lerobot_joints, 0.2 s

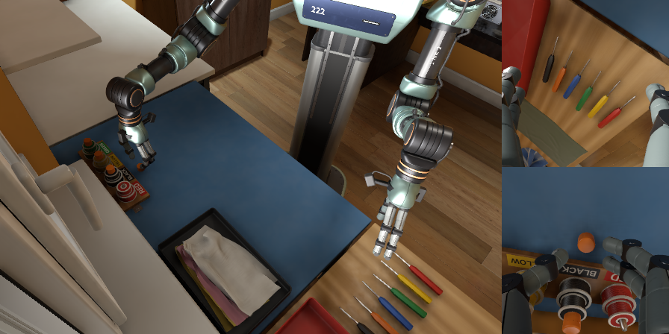R joints 12 33 80 32 -88 -85, 491 -464 46, 9 -2 -100, 19 98 0, 36, tips 0 -27 145, 12 26 146, -12 26 147. L joints 10 0 113 0 -99 0, 534 235 165, 40 0 -92, -92 0 -40, 126, tips 0 75 145, 12 -74 147, -12 -74 147. Torso joints 734. Base. Camera 1006 56 837, -61 -19 -77, -36 93 5
{"right_j1.pos": 12.0, "right_j2.pos": 33.2, "right_j3.pos": 79.9, "right_j4.pos": 32.0, "right_j5.pos": -88.2, "right_j6.pos": -84.8, "right_grip.pos": 28, "right_thumb_x.pos": 0.0, "right_thumb_y.pos": -26.9, "right_thumb_z.pos": 145.3, "right_index_x.pos": 11.5, "right_index_y.pos": 26.0, "right_index_z.pos": 146.2, "right_middle_x.pos": -11.5, "right_middle_y.pos": 26.2, "right_middle_z.pos": 146.7, "left_j1.pos": 10.2, "left_j2.pos": -0.4, "left_j3.pos": 112.9, "left_j4.pos": -0.2, "left_j5.pos": -99.2, "left_j6.pos": -0.1, "left_grip.pos": 100, "left_thumb_x.pos": 0.0, "left_thumb_y.pos": 74.9, "left_thumb_z.pos": 145.4, "left_index_x.pos": 11.5, "left_index_y.pos": -74.1, "left_index_z.pos": 146.8, "left_middle_x.pos": -11.5, "left_middle_y.pos": -74.2, "left_middle_z.pos": 146.8, "t1.pos": 733.5, "forward.pos": 0.0, "left.pos": 0.0, "turn_left.pos": 0.0}

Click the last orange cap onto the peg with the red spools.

{"right_j1.pos": 12.2, "right_j2.pos": 33.0, "right_j3.pos": 79.3, "right_j4.pos": 31.7, "right_j5.pos": -87.8, "right_j6.pos": -85.1, "right_grip.pos": 28, "right_thumb_x.pos": 0.0, "right_thumb_y.pos": -26.9, "right_thumb_z.pos": 145.2, "right_index_x.pos": 11.5, "right_index_y.pos": 26.6, "right_index_z.pos": 146.2, "right_middle_x.pos": -11.5, "right_middle_y.pos": 26.9, "right_middle_z.pos": 146.6, "left_j1.pos": 10.2, "left_j2.pos": -0.3, "left_j3.pos": 112.9, "left_j4.pos": -0.2, "left_j5.pos": -99.2, "left_j6.pos": -0.1, "left_grip.pos": 100, "left_thumb_x.pos": 0.0, "left_thumb_y.pos": 75.2, "left_thumb_z.pos": 145.5, "left_index_x.pos": 11.5, "left_index_y.pos": -73.4, "left_index_z.pos": 146.0, "left_middle_x.pos": -11.5, "left_middle_y.pos": -73.7, "left_middle_z.pos": 146.7, "t1.pos": 733.5, "forward.pos": 0.0, "left.pos": 0.1, "turn_left.pos": 0.0}
